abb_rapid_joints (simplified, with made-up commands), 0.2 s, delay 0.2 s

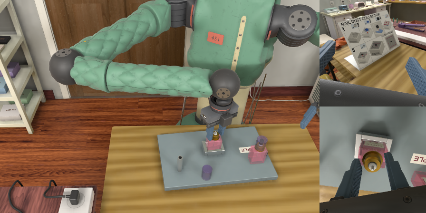R joints 89 26 -85 124 -89 94 -131, 549 55 100, 0 -1 -100, -75 67 0, 36. L joints 47 89 -41 143 19 -32 -121, 637 329 303, 92 -38 -7, -39 -88 -29, 110. Torso joints 464. Camera 1243 114 841, -69 -25 -68, -33 94 -1
T_ROB_R: MoveAbsJ [88.8,25.9,-85.3,123.6,-88.8,94.2,-130.5], v10, fine, tool0;
T_ROB_R: g_MoveTo 36.1;
T_ROB_L: MoveAbsJ [47.0,89.3,-40.7,142.8,18.8,-31.8,-121.1], v10, fine, tool0;
T_ROB_L: g_MoveTo 110.0;
Set_torso [463.8];

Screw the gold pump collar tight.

T_ROB_R: MoveAbsJ [88.2,25.9,-85.4,123.7,-89.5,94.1,-166.4], v20, fine, tool0;
T_ROB_R: g_MoveTo 21.1;
T_ROB_L: MoveAbsJ [46.5,89.3,-41.0,142.8,17.4,-31.7,-120.2], v10, fine, tool0;
Set_torso [468.4];
